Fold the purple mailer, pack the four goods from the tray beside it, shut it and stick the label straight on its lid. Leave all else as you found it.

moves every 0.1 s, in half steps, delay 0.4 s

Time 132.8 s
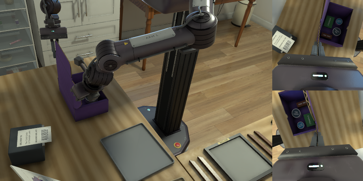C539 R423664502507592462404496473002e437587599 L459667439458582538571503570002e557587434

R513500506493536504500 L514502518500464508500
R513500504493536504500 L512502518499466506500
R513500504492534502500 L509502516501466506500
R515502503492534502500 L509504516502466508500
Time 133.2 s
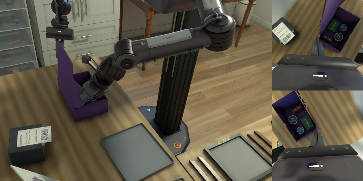C539 R425664503493591459400492499002e438590605 L461668442446580525550507586002e570588434

R515502501492534502500 L510504518502466508500
R515502501492534502500 L508504519502466508500
R515502501492534502500 L506504519502468508500
R512502500492534502500e504514481 L505504517502468508500
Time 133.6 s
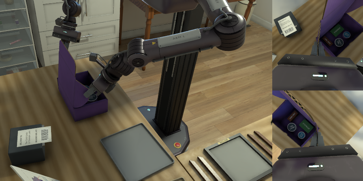C539 R428665503479588458404490526002e439593608 L464668446437577509526509596002e578587435

R512502500490534502500 L503504518502466508500e492516502
R512500500490534502500 L502504518504466509500e484520503
R512500500490534502500 L502504518504468509500e482522503
R512502498490534500500 L502504518504468507500
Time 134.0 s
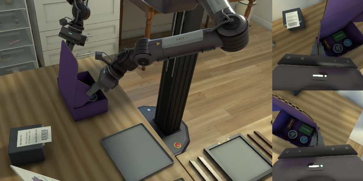C539 R432666503465585460416491554002e440598605 L465670450432572491496508600002e581589436

R512502498490534500500 L500504518504468507500
R510502498490534500500 L497504517504468509500
R510502498488532502500 L497504517502470512500
R513506502488520511500 L503510516497482515500
